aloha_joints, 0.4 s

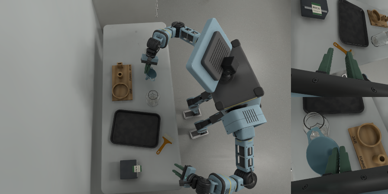R joints 57 60 -18 122 -98 79 -35, 483 -276 215, 37 49 -79, 92 -30 25, 4. L joints 32 61 15 109 -82 79 -10, 478 396 228, 44 -60 -67, -52 -78 35, 28. Torso joints 407. Base. Camera 649 393 1562, -8 -34 -94, -97 25 -1
[0.553, 1.072, 0.259, 1.909, -1.438, 1.377, -0.168, 0.26, 0.988, 1.052, -0.308, 2.124, -1.704, 1.379, -0.615, 0.04, 0.407, 0.000, 0.000, 0.000]

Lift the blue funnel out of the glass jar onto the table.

[0.552, 1.071, 0.257, 1.909, -1.441, 1.376, -0.169, 0.26, 0.489, 1.222, -0.029, 2.230, -1.731, 1.026, -0.841, 0.00, 0.407, 0.000, 0.000, 0.000]
